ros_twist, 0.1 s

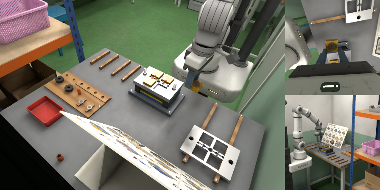R 374 49 136, 0 0 -100, 100 -8 0, 38. Camera 850 153 545, -57 -36 -74, -58 81 6

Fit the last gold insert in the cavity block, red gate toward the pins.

twist: {linear: {x: 0.095, y: -0.210, z: 0.028}, angular: {x: 0.05, y: 0.04, z: 0.07}}
gripper: {position: 0.028}
